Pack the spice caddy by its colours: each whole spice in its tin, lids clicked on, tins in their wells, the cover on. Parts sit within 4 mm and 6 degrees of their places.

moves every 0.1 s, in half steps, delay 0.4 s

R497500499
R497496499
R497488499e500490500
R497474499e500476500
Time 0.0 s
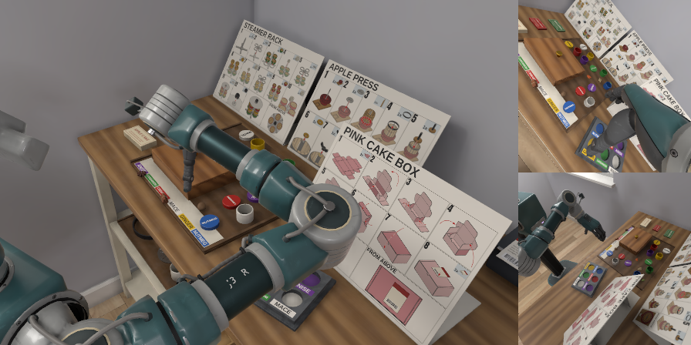C536 R474636445500600500553500585096t515488623i521606624m504606625r487607622l472604602e524605371

R496462500e500462500
R496452500e500456500
R497442499e500450500
R497444499e500450500
R497446499e500450500
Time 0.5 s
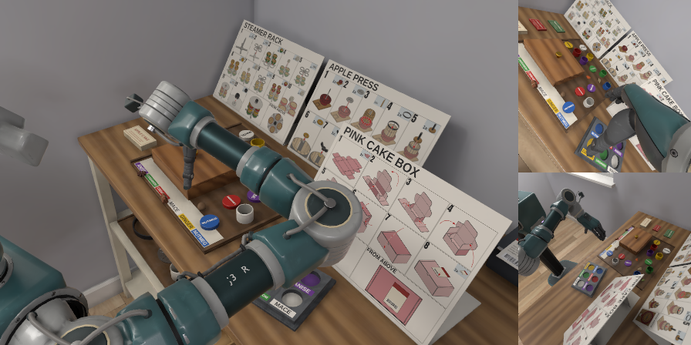C536 R474632445500600500553500585096t515488623i521606624m504606625r487607622l472604602e524601371

R497452499e500454500
R497452499e500456500
R497458499e502458499
R497454499e500454500
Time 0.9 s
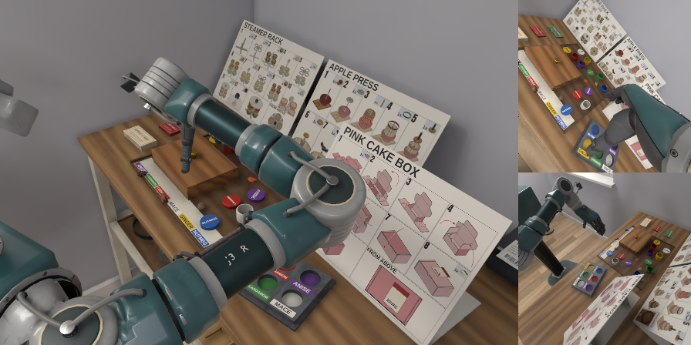C536 R474622445500600500553500585096t515488623i521606624m504606625r487607622l472604602e523593371

R496454497e500454500
R495448498e500452500
R496452500e500454500
R497454499e500456500
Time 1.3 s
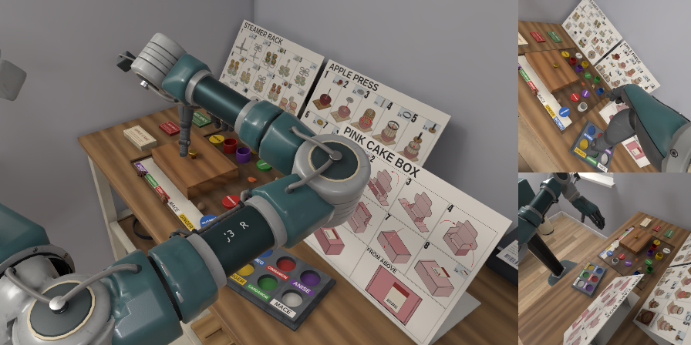C536 R474612445500600500553500585096t515488623i521606624m504606625r487607622l472604602e524581371

R497454499e502456499
R497452499e502454499
R497454499e500454500
R496462500e502458499
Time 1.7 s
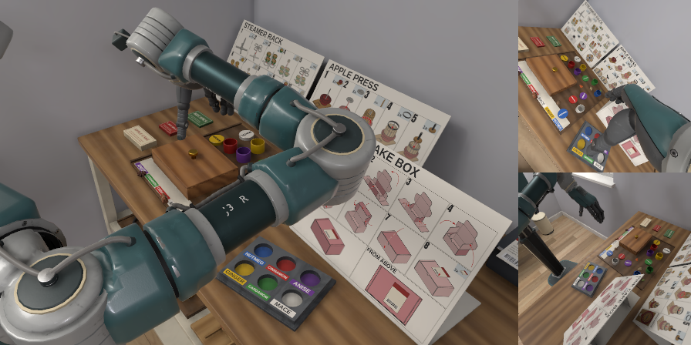C536 R474603445500600500553500585096t515488623i521606624m504606625r487607622l472604602e523574371

R496472500e502468499
R497484499
hold
hold
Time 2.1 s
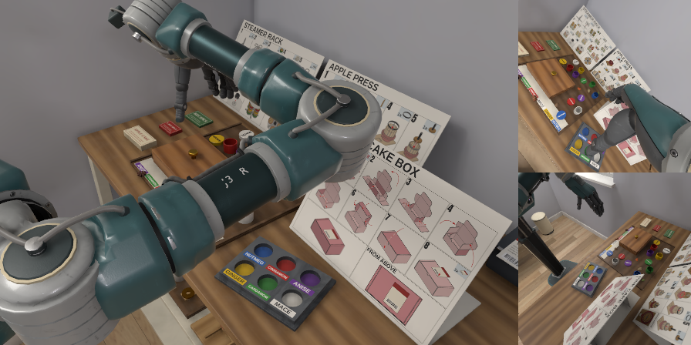C536 R474594445500600500553500585096t515488623i521606624m504606625r487607622l472604602e524564371

hold
hold
hold
R495500498
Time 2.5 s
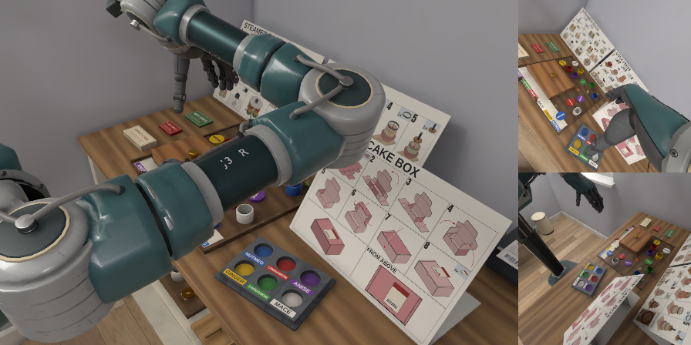C536 R474591445500600500553500585096t515488623i521606624m504606625r487607622l472604602e524560371

R492504497499500503500
R486510496498500510500
R481516494495498516500
R476520492494498523500
R469524489493500529500e511526490
R463528486490500537500e511530487
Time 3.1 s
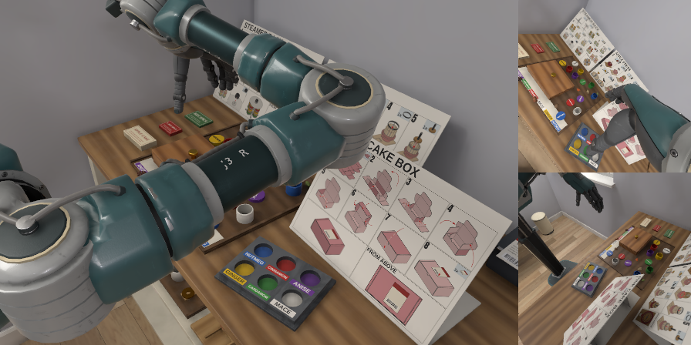C536 R474591445499600500553500585096t515488623i521606624m504606625r487607622l472604602e524560371

R457530482489500544500e517536484
R450528479489502551500e516544478
R447522476487504557500e515548476
R443514474483506563500e514554475
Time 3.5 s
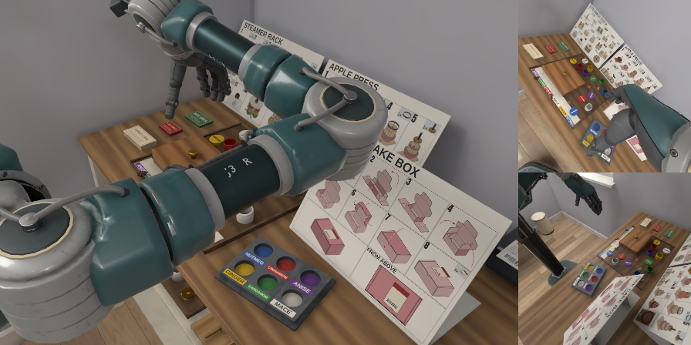C536 R468596443481598495551514585096t515488623i521606624m504606625r487607622l472604602e525566369

R441506474482510568500e514556470
R444494475478514575500e512562467
R449482477477516580500e511566460
R460468480474520584500e511566453
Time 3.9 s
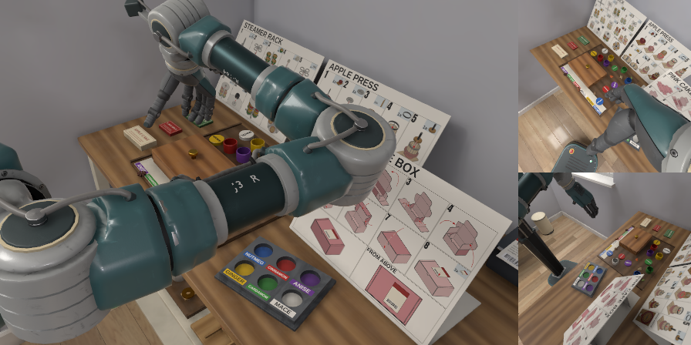C536 R457600439447584488543538582096t515488623i521606624m504606625r487607622l472604602e528575365

R475456486470526588500e509568448
R492446493467530592500e505566445
R513442502463534597500e503566437
R538440512459536598500e501562434
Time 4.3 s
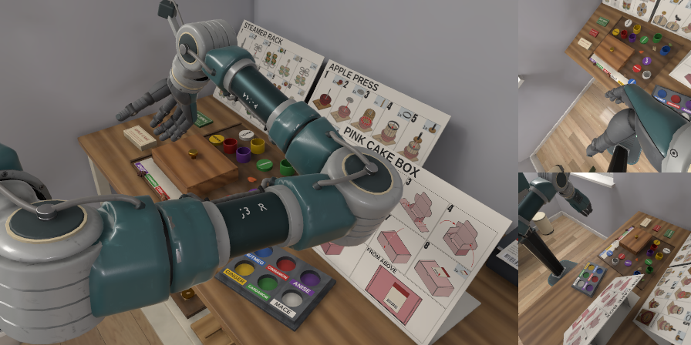C536 R446597434411544485522567571096t515488623i521606624m504606625r487607622l472604602e530587358

R565446520456540600500e498562428
R594458527451544600500e496558423
R621476531448546602500e494550420
R644500533444548604500e490546417
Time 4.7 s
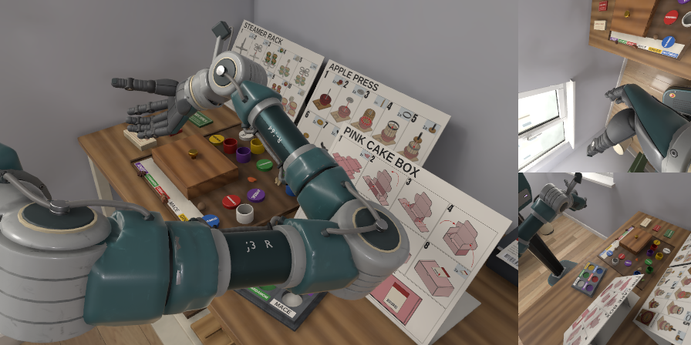C536 R444586433401488499490584554096t515488623i521606624m504606625r487607622l472604602e531597349

R660528529441550603500e488540413
R672560518439550602500e486534413
R676590504437550603500e485524411
R674622487434552603500e483518412
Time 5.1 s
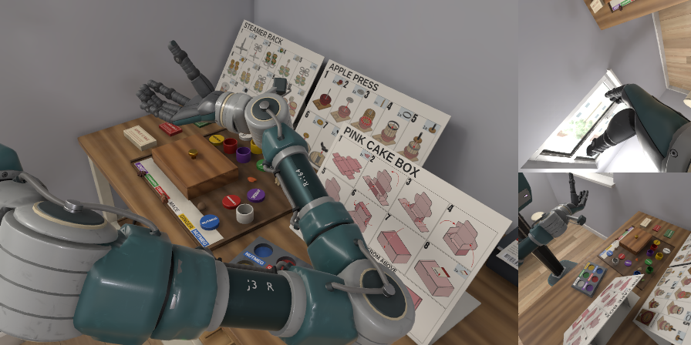C536 R468574441443431544440572534096t515488623i521606624m504606625r487607622l472604602e530609330

R663646466433552601500e483510412
R645666441434552598500
R622678418434552598500
R594674400435552595500e482492423
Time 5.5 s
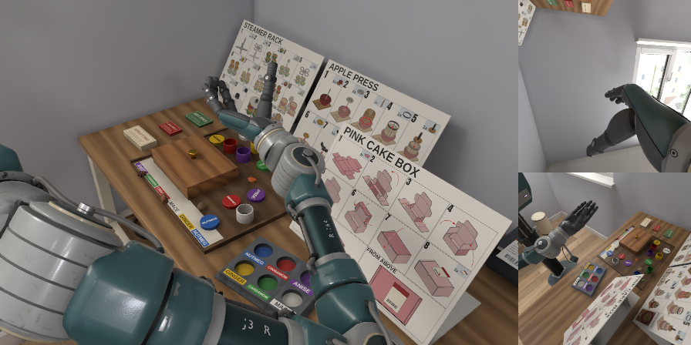C536 R505588446514443581413532537096t515488623i521606624m504606625r487607622l472604602e528614313

R562622413454548583500
R534546441478542561500
R528490463497540542500e451558485
R533472460503540535500e444562489
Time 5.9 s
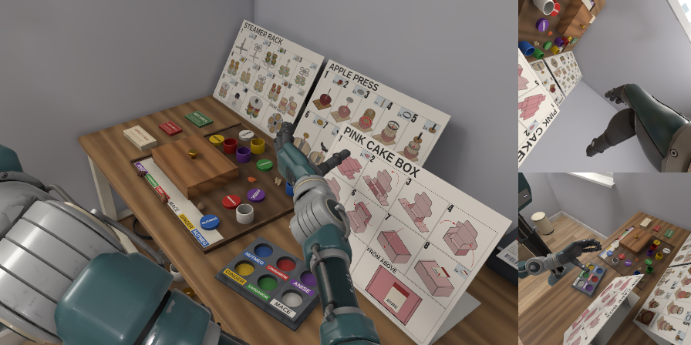C536 R533619436557501582418499557096t515488623i521606624m504606625r487607622l472604602e526614300

R542478446504542534500e441560486
R547486430503544532500e441552483
R547494418502544530500e441546482
R547496410502544530500e441540482
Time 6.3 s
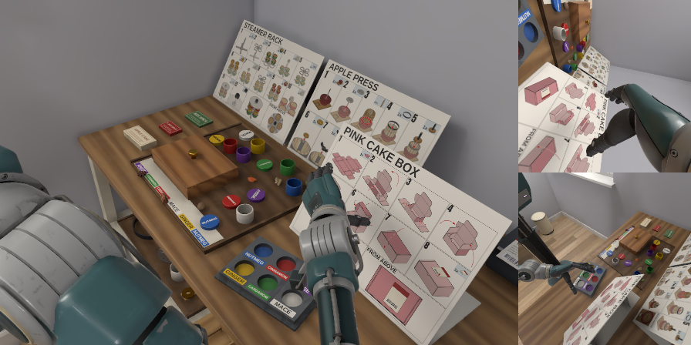C536 R545635420567547557447477582096t515488623i521606624m504606625r487607622l472604602e516623292

R545500401501544531500e442534481
R542504394498544535500e453522480
R535508391495542541500e473504474
R525508397494536548500e496484466
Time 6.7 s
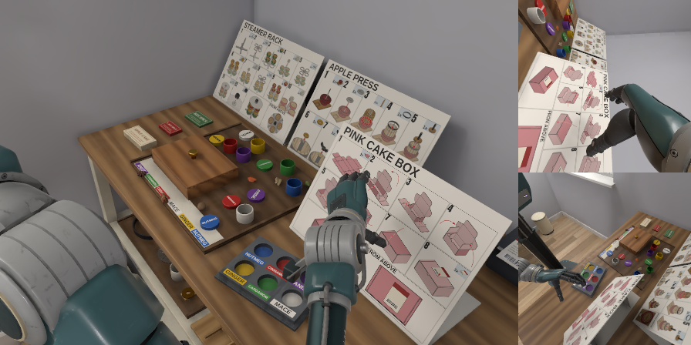C536 R554633405568563538479467592096t515488623i521606624m504606625r487607622l472604602e504632288

R512504408493530551500e513470464
R502494418493524551500e519464467
R494486429493522547500e522464473
R488480439492518540500e519466476
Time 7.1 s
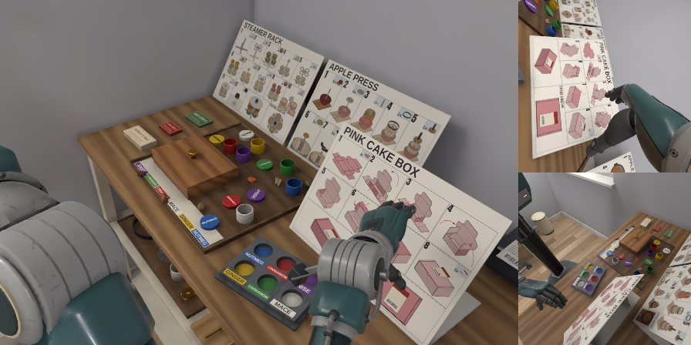C536 R562636383557580518516468593096t515488623i521606624m504606625r487607622l472604602e498633283

R484480448492516536500e518468479
R481478456494514531500e515472481
R482480462493512526500e512476485
R483480468496508522500e510480488
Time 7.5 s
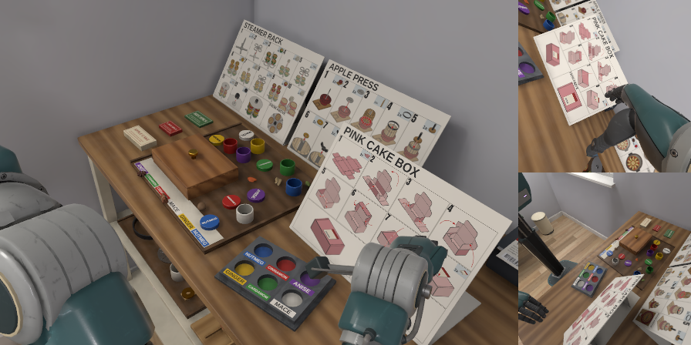C536 R562636367528596508540481590096t515488623i521606624m504606625r487607622l472604602e501627277

R485482476496506518500e508482489
R486488482498504513500e505488493
R490490489497504508500
R493494495
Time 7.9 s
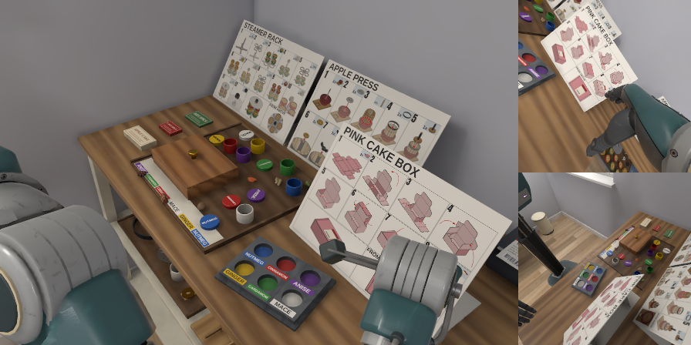C536 R558632358509600502550494586096t515488623i521606624m504606625r487607622l472604602e504622274

R496496497
hold
hold
hold
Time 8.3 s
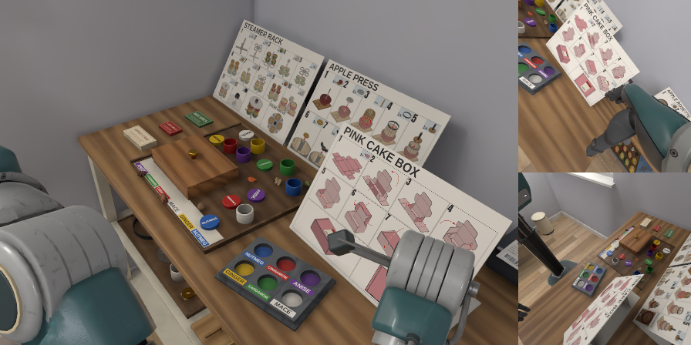C536 R555630354501600501553499585096t515488623i521606624m504606625r487607622l472604602e504620273

hold
hold
R496498500
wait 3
B501501500
B503505500
B506511500
B510519500
B514526500
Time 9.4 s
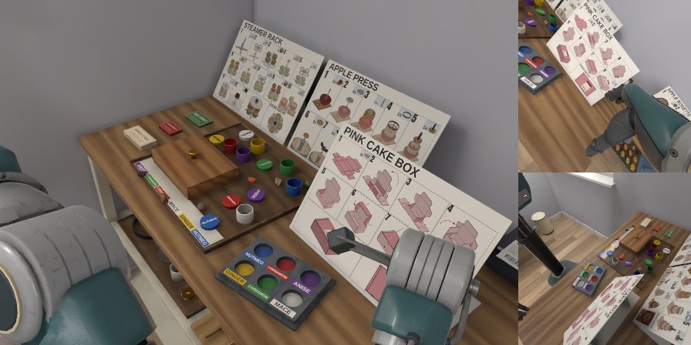C536 R555629354500600500553500585096t515488623i521606624m504606625r487607622l472604602e504620273

B518533500
B522539500
B525545500
B527550500
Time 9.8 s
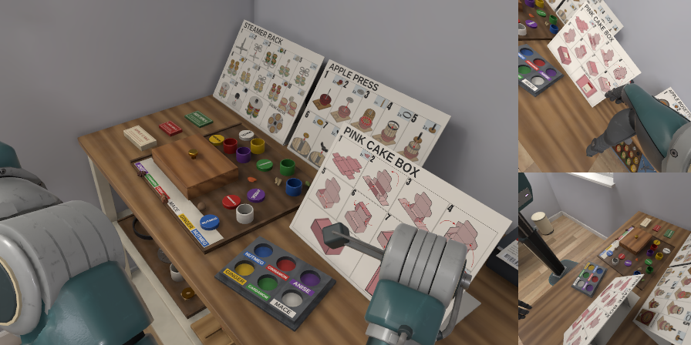C536 R552629358500600500553500585096t515488623i521606624m504606625r487607622l472604602e501620279

B529555500
B532559500
B534562500
B536564500
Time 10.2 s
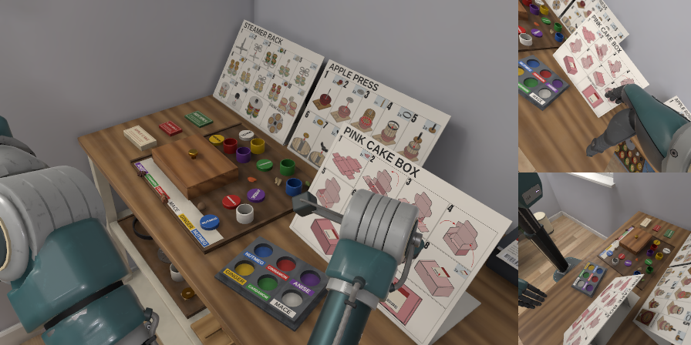C536 R543629375500600500553500585096t515488623i521606624m504606625r487607622l472604602e491620296

B536566499
B537568499
B537568500
B537568500
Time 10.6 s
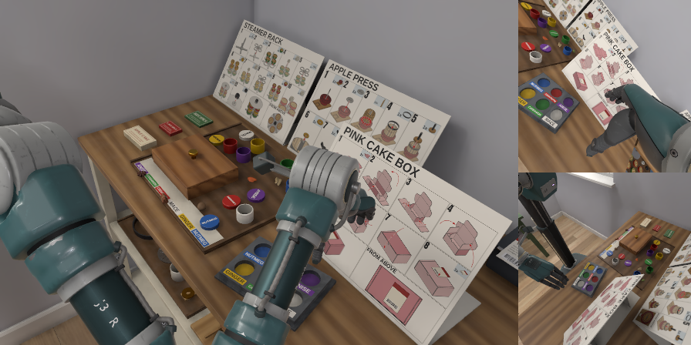C536 R532629395500600500553500585096t515488623i521606624m504606625r487607622l472604602e481620314

B537567500
B536565499
B534562500
B532559500
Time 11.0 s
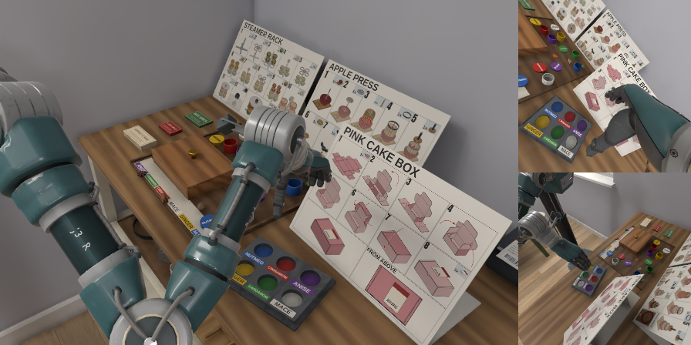C536 R515629426500600500553500585096t515488623i521606624m504606625r487607622l472604602e462620348

B530555500
B528550500
B524544500
B521539500
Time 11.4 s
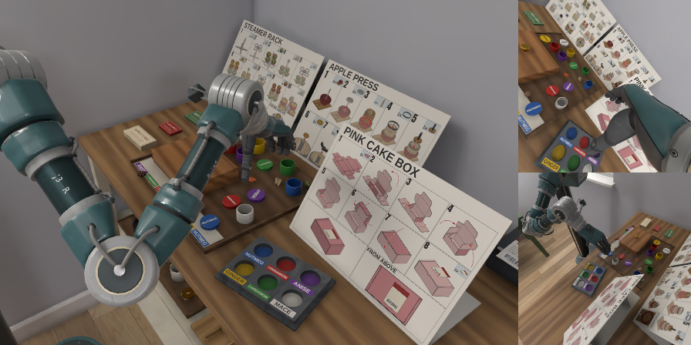C536 R502629448500600500553500585096t515488623i521606624m504606625r487607622l472604602e451620367

B518533500
B515526500
B511519500
B506512500
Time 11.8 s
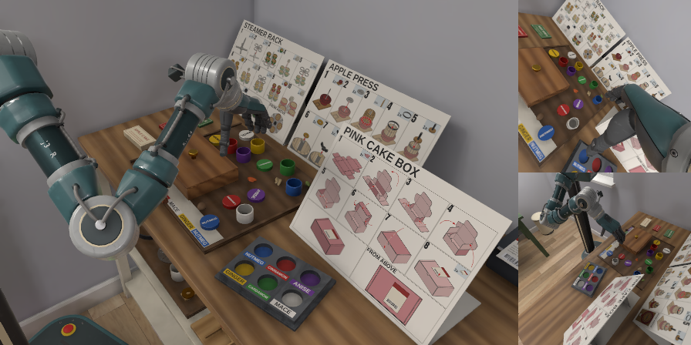C536 R491629469500600500553500585096t515488623i521606624m504606625r487607622l472604602e440620387

B503506500
hold
hold
hold
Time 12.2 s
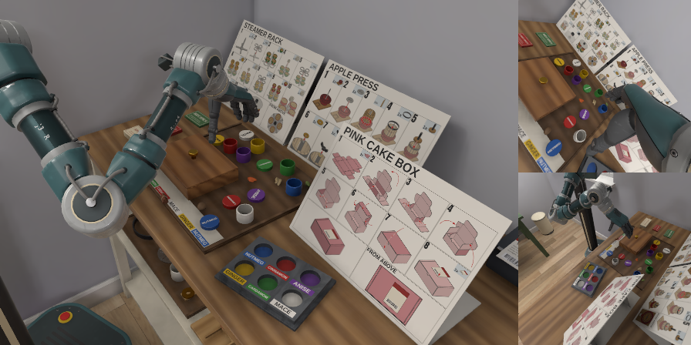C536 R484629481500600500553500585096t515488623i521606624m504606625r487607622l472604602e433620400

hold
hold
E493499
E471497
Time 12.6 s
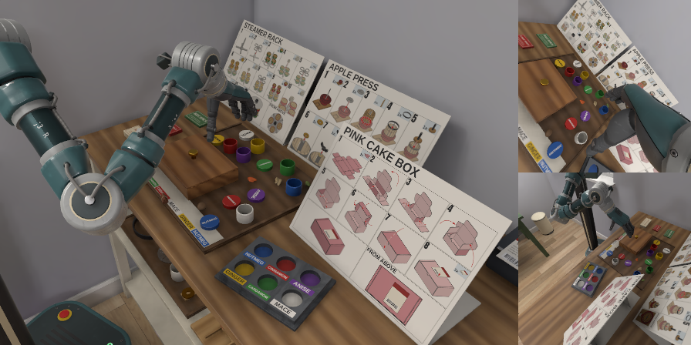C536 R484630481500600500553500585096t515488623i521606624m504606625r487607622l472604602e433620400

E438494
E403491
E374489
E358487
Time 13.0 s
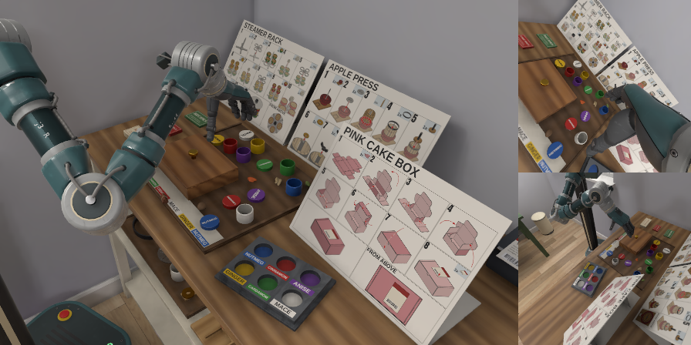C536 R484629482500600500553500585096t515488623i521606624m504606625r487607622l472604602e433620400

E356487
E370488
E398491
E435494
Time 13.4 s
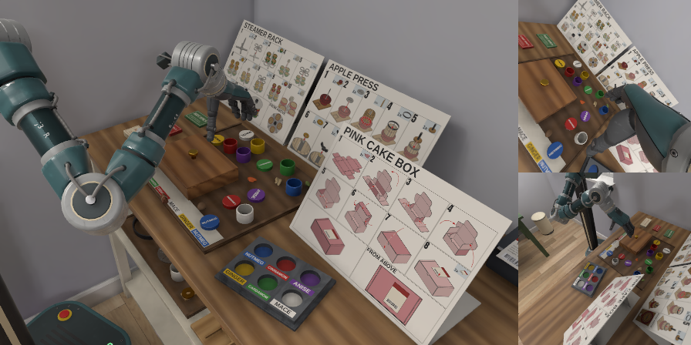C536 R484629482500600500553500585096t515488623i521606624m504606625r487607622l472604602e433620400

hold
hold
hold
hold
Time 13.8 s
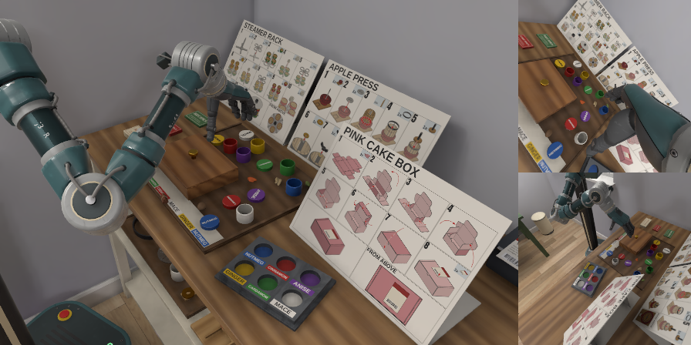C536 R484629482500600500553500585096t515488623i521606624m504606625r487607622l472604602e433620400

hold
hold
hold
Ri499500500m500495500r500499500
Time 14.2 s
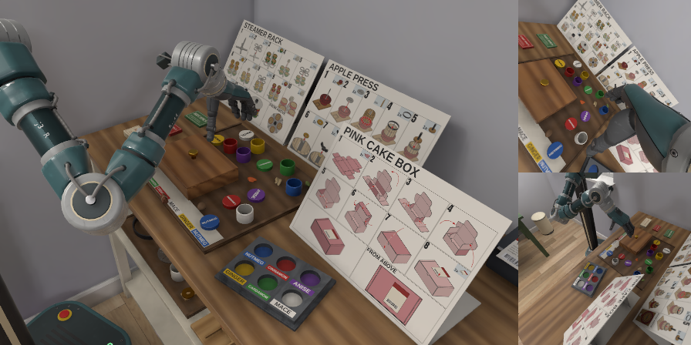C536 R484629482500600500553500585096t515488623i521606624m504606625r487607622l472604602e433620400

Ri497500500m500471496r500482501l500494503
Ri496500500m501447477r501452490l503467506
Ri496500500m502449460r502438461l507441489
Ri497500500m502471456r502458450l507445460
Rr501485460l502472456
Rm500499490l501496471
Rm500499497
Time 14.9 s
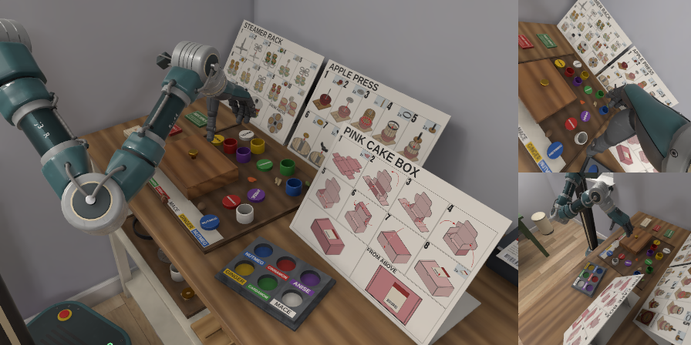C536 R484629482500600500553500585080t515488623i518605624m505561611r488569617l474581609e433620400

R498500500t500502501i500498501r501500497l501500496
R506508503t500507501i500493501
R517518508t500512501i500488501
R538536518t500514501i500487500
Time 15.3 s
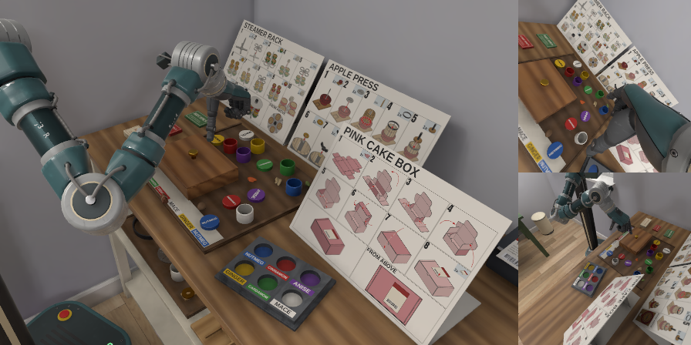C536 R484629482500600500553500585072t515488623i515604624m506544575r490540569l478539564e433620400

R558552526i500489500
R571568531i500490500
R577574534t500503498i500495500
R581576536t500508499i500496500
